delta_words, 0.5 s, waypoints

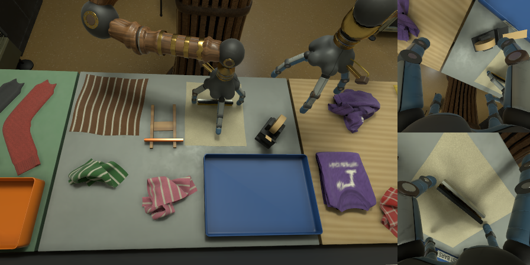R 130 773 456, 0 100 0, 100 0 0, 170, tips 0 -94 179, 145 0 158, 0 95 179, -144 0 159. L 410 582 432, -1 100 0, -25 0 -97, 195, tips 0 110 179, 110 0 179, 0 -110 179, -110 0 179. Base. Camera 800, 6 93 37, 100 -7 0

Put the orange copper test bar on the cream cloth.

R left 2 up 24 near 1 ccw 1 open 1t500499500i501500500m500500500r499500499 L right 0 B500500500
